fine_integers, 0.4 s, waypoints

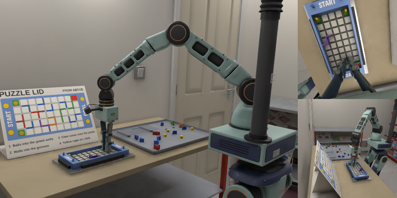R 476 374 42, 1 -1 -100, 100 1 1, 11. Base. Camera -516 1041 459, 73 -67 -17, -67 -74 3
47609,37363,4214,22032,22204,-66,1113,0,0,0

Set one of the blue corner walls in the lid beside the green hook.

47656,37068,5665,22036,22205,-68,1100,-20,-7,1
